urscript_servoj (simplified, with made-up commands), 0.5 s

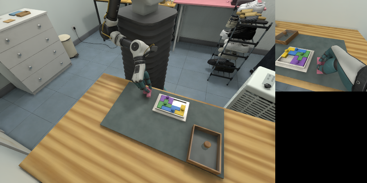R joints -29 12 119 -28 -57 103, 332 -345 66, 53 15 -84, 28 -96 1, 3, tips 15 34 125, 16 60 126, 7 44 68, -9 40 61, -21 40 54. Torso joints 419. Base. Camera 632 -685 569, -49 43 -76, 69 73 -4
servoj([-0.4974, 0.2120, 2.0774, -0.4822, -0.9988, 1.7960])
rq_move(248)
set_thumb([0.015, 0.034, 0.125])
set_index([0.016, 0.060, 0.126])
set_middle([0.007, 0.044, 0.068])
set_ring([-0.009, 0.040, 0.061])
set_little([-0.021, 0.040, 0.054])
set_torso([0.419])
set_base([0.000, 0.000, 0.0000])

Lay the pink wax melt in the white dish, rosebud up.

servoj([-0.4885, 0.2288, 2.0997, -0.4448, -1.0141, 1.7483])
rq_move(255)
set_thumb([0.016, 0.040, 0.123])
set_index([0.017, 0.055, 0.124])
set_ring([-0.009, 0.041, 0.060])
set_base([0.000, 0.000, -0.0001])
